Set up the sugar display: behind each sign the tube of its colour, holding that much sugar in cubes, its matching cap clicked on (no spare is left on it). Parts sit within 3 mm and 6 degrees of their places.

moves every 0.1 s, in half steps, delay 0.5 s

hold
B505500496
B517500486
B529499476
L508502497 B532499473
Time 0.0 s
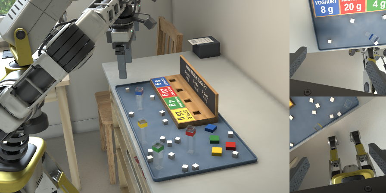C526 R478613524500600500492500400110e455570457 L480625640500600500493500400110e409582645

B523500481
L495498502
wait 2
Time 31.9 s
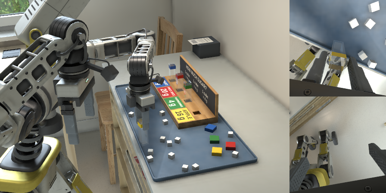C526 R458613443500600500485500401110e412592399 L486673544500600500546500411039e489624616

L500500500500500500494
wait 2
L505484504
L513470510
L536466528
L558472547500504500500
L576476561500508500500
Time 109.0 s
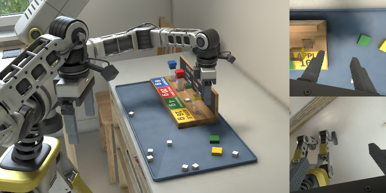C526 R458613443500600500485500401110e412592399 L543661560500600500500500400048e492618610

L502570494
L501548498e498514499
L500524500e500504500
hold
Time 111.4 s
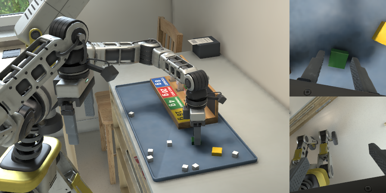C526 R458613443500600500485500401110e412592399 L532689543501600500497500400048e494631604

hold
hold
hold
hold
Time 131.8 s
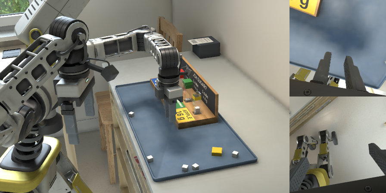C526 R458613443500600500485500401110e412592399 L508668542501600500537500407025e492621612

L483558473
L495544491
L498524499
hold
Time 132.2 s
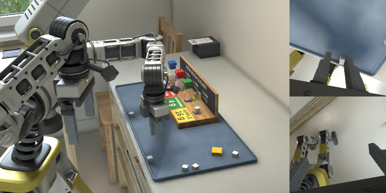C526 R458613443500600500485500401110e412592399 L496675525500600500542500409025e497623597

hold
hold
L502500501500500500487
hold
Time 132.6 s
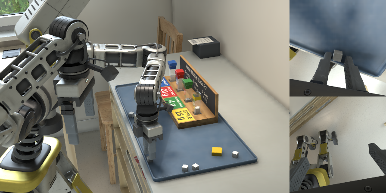C526 R458613443500600500485500401110e412592399 L492686518500600500543500410025e498630590

hold
hold
hold
L500498500500500500496
hold
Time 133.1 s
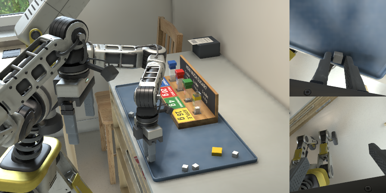C526 R458613443500600500485500401110e412592399 L492687518500600500543500410023e498630590

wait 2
L502484505
L508468512
L522456531
L536452554
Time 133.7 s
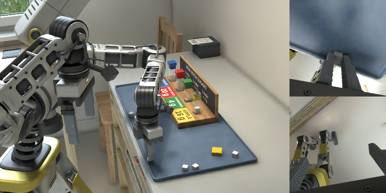C526 R458613443500600500485500401110e412592399 L492687518500600500543500410015e498630590

L547452572500504500500
L553454579500506500500
L556458583502508501500e474472572
L556458583502508501500e471472564
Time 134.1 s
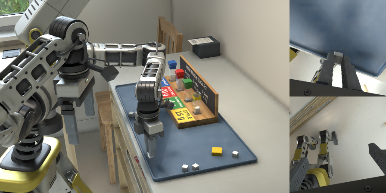C526 R458613443500600500485500401110e412592399 L493683520501600500543500410015e498629591

L556460583500510500500
L556460583500510500500
L558460583502510501500
L556460583503510499500
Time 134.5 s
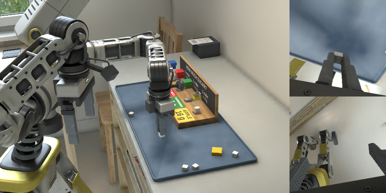C526 R458613443500600500485500401110e412592399 L504672536500600499540499408015e495623605

L552464577501510498500
L547470568500508500500
L536480554500506500500
L528490540
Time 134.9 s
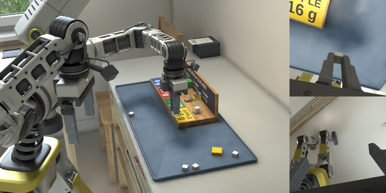C526 R458613443500600500485500401110e412592399 L516664554500600499533499406015e488619618

L531500546501504498500
L536508552e492494509
L533510549500502500500
L526506537
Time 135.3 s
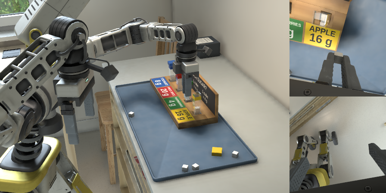C526 R458613443500600500485500401110e412592399 L527657569500600499527500404015e483617625

L513504521
hold
L500502500
hold
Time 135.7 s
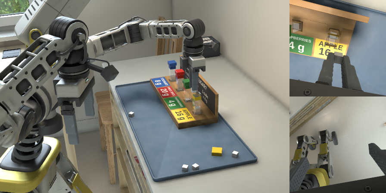C526 R458613443500600500485500401110e412592399 L533657580500600500525500403015e481616627

hold
hold
L499504497
L499508497
L499514497
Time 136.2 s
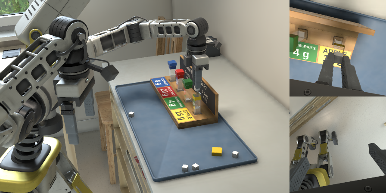C526 R458613443500600500485500401110e412592399 L536658583500600500524499403015e481616628

L500518500
L500520500
L500520500500500500510
hold
hold
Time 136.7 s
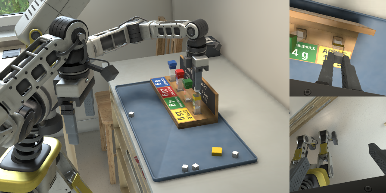C526 R458613443500600500485500401110e412592399 L536658583500600500524500403015e481617628

L500500500
hold
hold
L501488498
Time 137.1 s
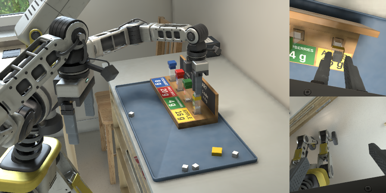C526 R458613443500600500485500401110e412592399 L536663583500600500524500403025e480618628

L499478491
L497480466
L493490440500498500500
L491500418500492500500
L491508405500486500500
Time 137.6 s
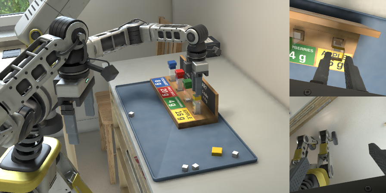C526 R458613443500600500485500401110e412592399 L536663583500600500524500403025e480618628

L488516399500482500500e537498444
L487520399500480500500
L488520399500478500500
L489522398500478500500
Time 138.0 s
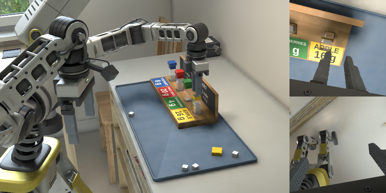C526 R458613443500600500485500401110e412592399 L535659574500600500526500403025e483617625

L489522398500480500500
L488522399498480499500
L488524401498480499500
L489528402500480500500e516504417
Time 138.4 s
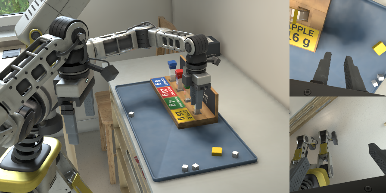C526 R458613443500600500485500401110e412592399 L532663552500600500539500408025e491617613

L491534403500484500500
L491542409500490500500
L490556426
L492564447
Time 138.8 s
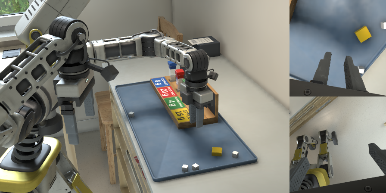C526 R458613443500600500485500401110e412592399 L530668530500600500553500415025e497620597

L497558471
L500544489
L500524500
hold
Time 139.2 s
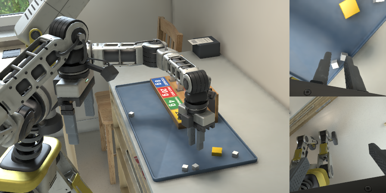C526 R458613443500600500485500401110e412592399 L528676510500600501561501421025e500622578

hold
hold
L500500500498500499487
hold
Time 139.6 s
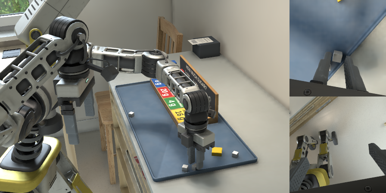C526 R458613443500600500485500401110e412592399 L527687505500600501561501421025e499628571

L500500500500500500500
hold
hold
L500500500500500500496
hold
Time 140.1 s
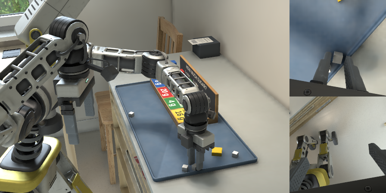C526 R458613443500600500485500401110e412592399 L527687505500600500561500421020e499629571

hold
L502484505
L503466514
L505454539
L507452566500502500500e505470561
L509452586500506500500
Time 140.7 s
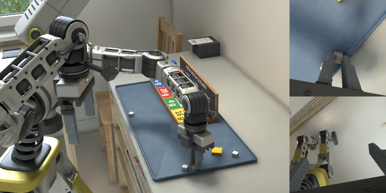C526 R458613443500600500485500401110e412592399 L527687505500600500561500421015e499629571

L509456595502512501500
L511458598501516503500
L512458599500520500500
L512460601500520500500
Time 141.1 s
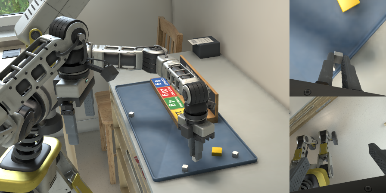C526 R458613443500600500485500401110e412592399 L528680511501600500561499421015e499626575

Re502500501 L512460601502520501500e475478574
L512460599502520501500e470480570
L511460598502520501500e468482565
L511464592500520500500e470484555
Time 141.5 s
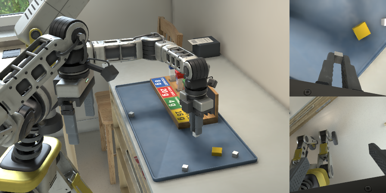C526 R458613443500600500485500401110e412592399 L530670531500600500553500415015e498621593

L510470583500518500500
L509480567500512500500
L506492553502508501500
L505502554502508501500
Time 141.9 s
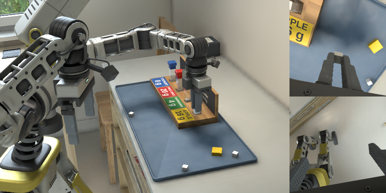C526 R458613443500600500485500401110e412592399 L532663550500600500541500409015e493617610

L508508562500506500500
L507508560500504500500
L505506545
L503504523
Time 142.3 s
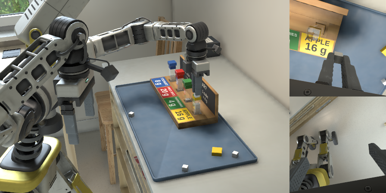C526 R458613443500600500485500401110e412592399 L534656569500600500528499404015e486615620

hold
hold
hold
L498504499
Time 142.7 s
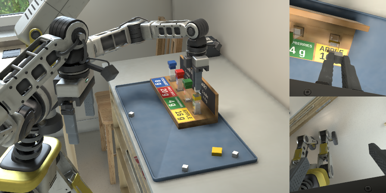C526 R458613443500600500485500401110e412592399 L536657581500600500524500403015e482616626

L498510499
L500516500
L500518500
L500518500
L500518500500500500510
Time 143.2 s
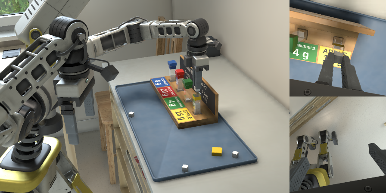C526 R458613443500600500485500401110e412592399 L536658583500600500524500403015e481617628

hold
L500504500
hold
hold
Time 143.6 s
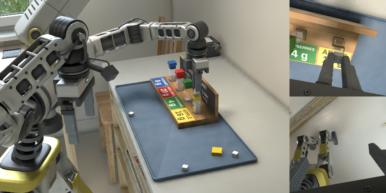C526 R458613443500600500485500401110e412592399 L536661583500600500524500403015e481618628

hold
L499490497
L502482490500500500523
L506482466
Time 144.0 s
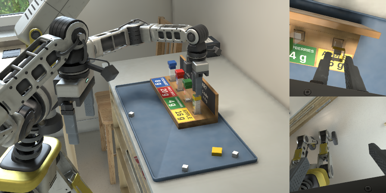C526 R458613443500600500485500401110e412592399 L536663583500600500524500403025e481619628

L512488442500502500500e528488464
L515492419500510500500e541486446
L518496401500518500500
L519500393500526500500
L520502391498530499500
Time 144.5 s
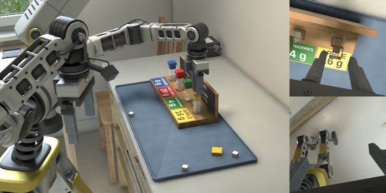C526 R458613443500600500485500401110e412592399 L536661582500600500524500403040e481618628

L519506393498532499500
L519512395500532500500
L518520401500530500500
L516534411498526499500e518506416
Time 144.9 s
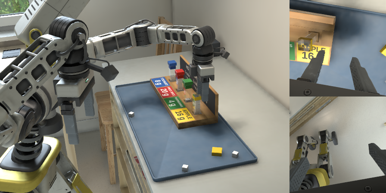C526 R458613443500600500485500401110e412592399 L539659563500600500515500401048e489616616

L512560431499518497500
L509582449499510497500
L506596470500506500500
L504592486500502500500
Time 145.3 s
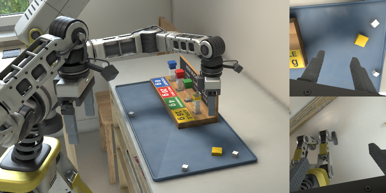C526 R458613443500600500485500401110e412592399 L544661540500600500492500400048e497616597

L500574496
L500552500
L500526500
hold
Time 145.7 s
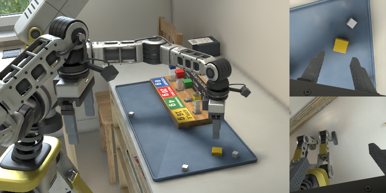C526 R458613443500600500485500401110e412592399 L546675526500600500480500402048e500621582

L500500500
hold
L500500500500500500470
hold
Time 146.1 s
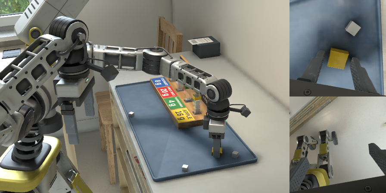C526 R458613443500600500485500401110e412592399 L546690525500600500479500402048e499629580

hold
hold
hold
hold
L500482504
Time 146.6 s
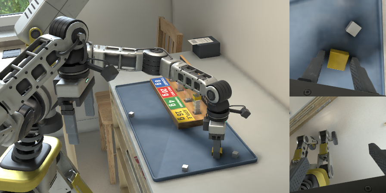C526 R458613443500600500485500401110e412592399 L546690525500600500479500402033e499630580

L499462513e504474517
L493446536500498500500
L489438561500496500500
L487436577500488500500
L484438584499480502500
L484440589499474502500
